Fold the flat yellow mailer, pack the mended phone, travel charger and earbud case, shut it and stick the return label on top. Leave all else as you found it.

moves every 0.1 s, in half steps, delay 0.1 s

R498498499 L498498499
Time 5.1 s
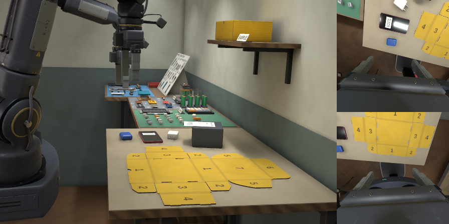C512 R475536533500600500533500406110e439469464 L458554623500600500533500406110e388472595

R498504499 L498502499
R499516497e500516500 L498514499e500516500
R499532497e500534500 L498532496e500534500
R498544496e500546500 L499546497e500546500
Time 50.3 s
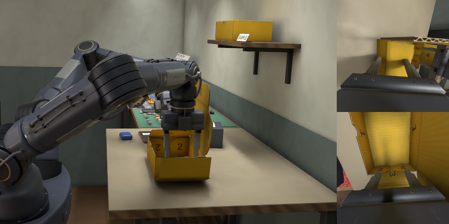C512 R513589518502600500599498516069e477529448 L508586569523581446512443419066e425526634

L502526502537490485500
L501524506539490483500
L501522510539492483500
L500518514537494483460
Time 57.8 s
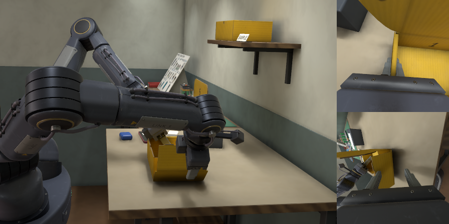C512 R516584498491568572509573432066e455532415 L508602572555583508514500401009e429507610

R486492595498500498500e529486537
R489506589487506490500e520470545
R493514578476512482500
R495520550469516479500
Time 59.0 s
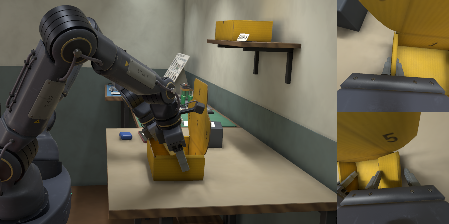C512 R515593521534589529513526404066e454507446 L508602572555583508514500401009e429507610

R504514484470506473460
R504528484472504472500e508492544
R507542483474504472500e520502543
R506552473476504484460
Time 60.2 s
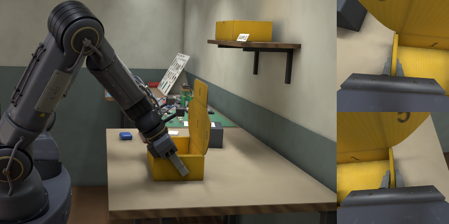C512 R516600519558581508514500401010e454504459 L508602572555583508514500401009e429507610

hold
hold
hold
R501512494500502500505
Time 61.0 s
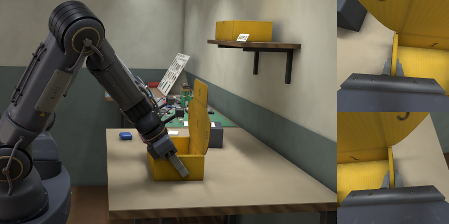C512 R516601519559580508513500401009e455504460 L508602572555583508514500401009e430507610

hold
R501528492
hold
hold
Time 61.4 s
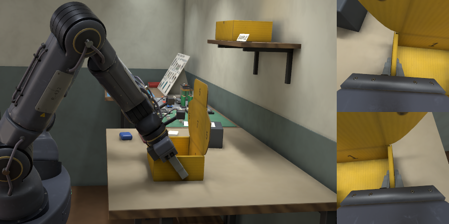C512 R515602519557582508513500401009e455504460 L508602572555583508514500401009e429507610

R504524488484502496510
R504526484475502494500
R504522486479500493500
hold
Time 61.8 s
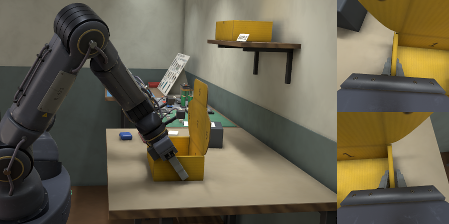C512 R515602517557582500513490401020e457505462 L508602572555583508514500401009e429507610

hold
hold
hold
R504514499511504495506
R503506505521504495500
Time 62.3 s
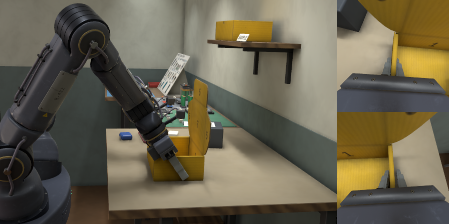C512 R515602517557582500514490402019e457505463 L508602572555583508514500401009e429507610

R499488504517502494500
R496468499 L505514505501498494517
R490440499 L506510503501500494500
R486422498 L506508501501502492500
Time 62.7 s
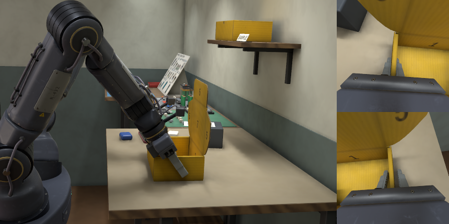C512 R515598518557582507513499401026e453504459 L508602572555583508514500401009e429507610

R486416500 L506506499
R486422496500500502500 L506504501
R485444476500500512500 L502490500
R485466453499500524500 L496468501501500496500
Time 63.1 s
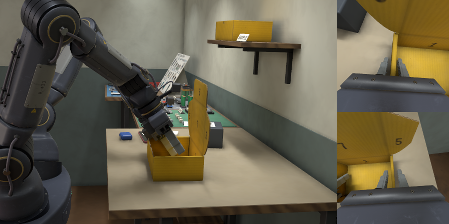C512 R512582517557582507513499401026e443499454 L508602572556582507513500401026e429507610

R484476441495500532500 L492440499
R482478441495500534500 L486420498
R482478443497500532500 L484416498e440478497
R482480443497500532500 L484422502500502500540e441482500
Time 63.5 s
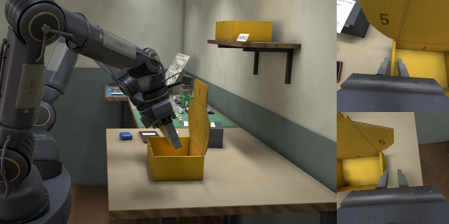C512 R509577506538592505513500401026e437498448 L506590572557582507513500401026e421503609

R483480447496500530500 L483450520503514505540
R486484456496500526500 L484484540507528509540
R492492473498500516500 L486500555508534513540
L484502556510534514540
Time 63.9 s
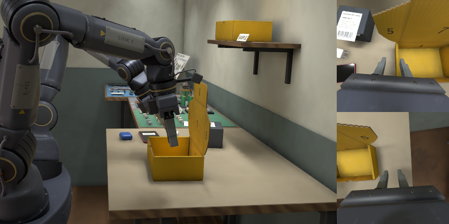C512 R506573496519598503513500401026e435499446 L503581577554584503500503400046e409500609

R498500498498500502500 L484500554510536514540
L482500552510536514531
L484500552510536512500
L482500552510536512500
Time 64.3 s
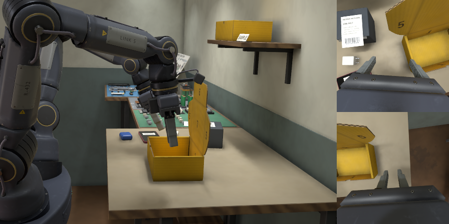C512 R506573495517598502513500401026e436499446 L500581588545589496475508404098e404501611

L482500554510536512500
L482500554510536514500
L484502554510536514500
L484502554510536514500
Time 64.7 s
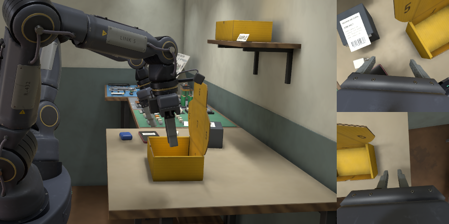C512 R506573495517598502513500401026e436499446 L497581599536593492450511414098e402502613

L484502552510536514500e508518527
R498500500 L482500554512536514500e508518529
L482500554510534514500
L482500552510534512500
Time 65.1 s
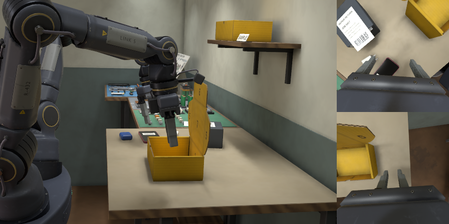C512 R506573495517598502513500401026e436499446 L494582611524597491429511430098e403505618

L484500552510534512500
L484500552510536514500
L484500552510536514500
L482502554510536514500
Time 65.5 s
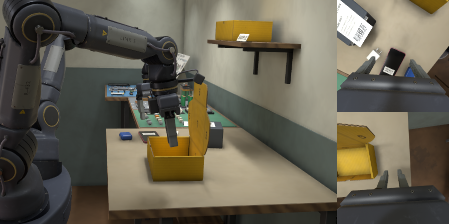C512 R506573495517598502513500401026e436499446 L491582622513599492413508451098e406508623

L482506552510534514500
L485512548510534512500
L489530535509528509500
L493544519507520507500
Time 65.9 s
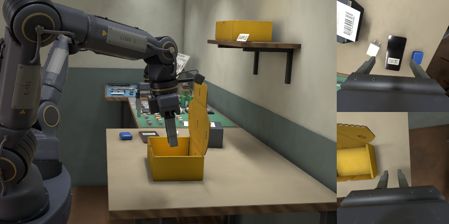C512 R506573495517598502513500401026e436499446 L488584632503600497403502474098e409512627

L495534507
L498512502502504500500
hold
hold
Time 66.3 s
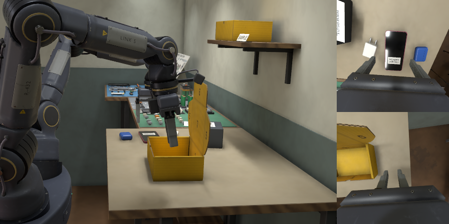C512 R506573495517598502513500401026e436499446 L487590634500600499402500481098e410514629

hold
hold
hold
L499498496
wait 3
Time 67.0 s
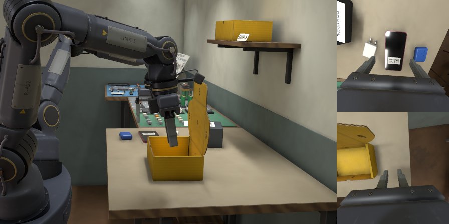C512 R506573495517598502513500401026e436499446 L487590634500600499402500481098e410514629

L496514497500498500492
L493530495
L489548492500498500500e502514514
L489554492
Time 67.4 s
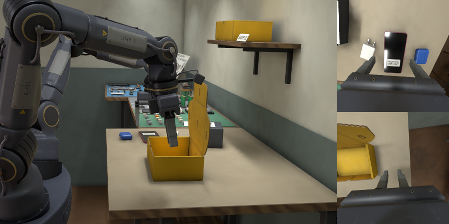C512 R506573495517598502513500401026e436499446 L486594633500600499402500480092e411515629

L493548495500498500500
L496536497500498500492
L498524498
L500516498500500500492
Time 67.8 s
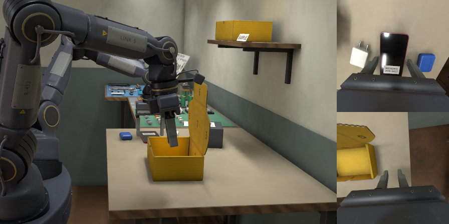C512 R506573495517598502513500401026e436499446 L485604632500600499402500479082e411517632

hold
L498502500500500500492
hold
L498498500502500500492
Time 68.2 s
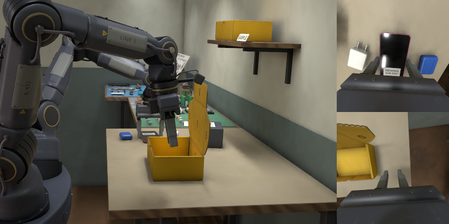C512 R506573495517598502513500401026e436499446 L485605632500600499402500479074e412518633

hold
hold
L498472500
L498444500
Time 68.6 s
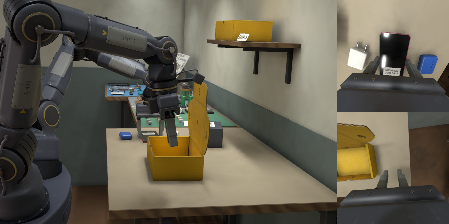C512 R506573495517598502513500401026e436499446 L485605632499600499402499479074e412518633

L498414498500502498500
L499400494
L506404473500502500500
L514428443e509488483
